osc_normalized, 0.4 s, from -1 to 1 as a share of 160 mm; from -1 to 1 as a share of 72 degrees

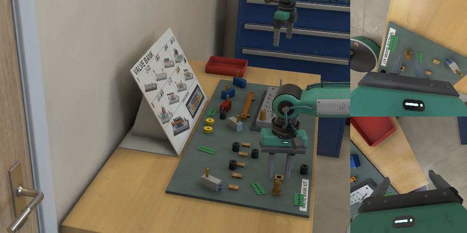R 704 -51 151, 0 0 -100, 0 -100 0, 110. L 335 760 80, 0 0 -100, 84 54 0, 33. Base. Camera -92 1880 837, 50 -74 -46, -82 -57 2

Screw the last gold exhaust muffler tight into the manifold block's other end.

[0.000, 0.000, 0.000, 0.000, 0.000, 0.000, -1.00, -0.001, -0.002, -0.017, -0.003, 0.000, 0.003, 0.40, 0.000, 0.000, 0.000]
